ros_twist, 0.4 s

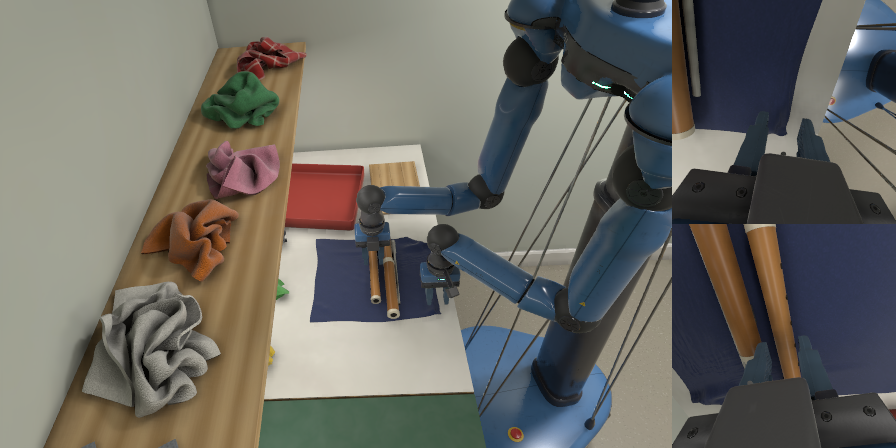R 453 -203 815, 0 1 -100, 99 -16 0, 33. L 313 -39 796, 0 0 -100, -99 17 0, 34. Base. Camera 630 750 1855, -6 -73 -68, -98 16 -8

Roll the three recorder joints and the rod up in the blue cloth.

right_twist: {linear: {x: -0.049, y: -0.016, z: 0.009}, angular: {x: -0.01, y: 0.00, z: 0.00}}
right_gripper: {position: 0.073}
left_twist: {linear: {x: 0.000, y: 0.000, z: 0.000}, angular: {x: 0.00, y: 0.00, z: 0.00}}
left_gripper: {position: 0.034}
cmd_vel: {linear: {x: 0.000, y: 0.000}, angular: {z: 0.000}}
